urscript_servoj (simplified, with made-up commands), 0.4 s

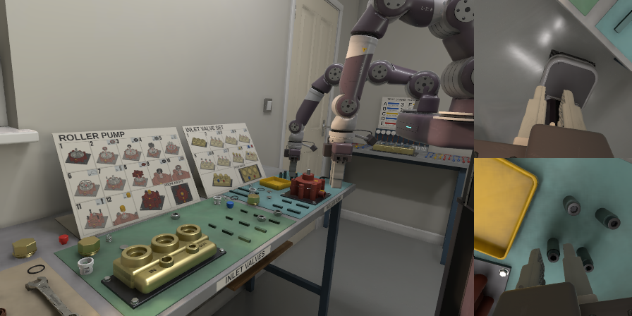R joints 9 74 7 74 0 25 -17, 522 -259 46, 0 0 -100, 14 -99 0, 26. L joints 6 23 44 104 2 9 -1, 360 220 151, 0 0 -100, 12 -99 0, 19. Torso joints 883. Base. Camera 429 1082 378, 26 -94 -20, -96 -27 5
right: servoj([0.1498, 1.2838, 0.1242, 1.2830, -0.0041, 0.4448, -0.2880])
right: rq_move(186)
left: servoj([0.1083, 0.4087, 0.7684, 1.8087, 0.0326, 0.1540, -0.0216])
left: rq_move(203)
set_torso([0.883])
set_base([0.000, 0.000, 0.0000])

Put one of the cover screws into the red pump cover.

right: servoj([0.1491, 1.2876, 0.1262, 1.2815, -0.0046, 0.4378, -0.2866])
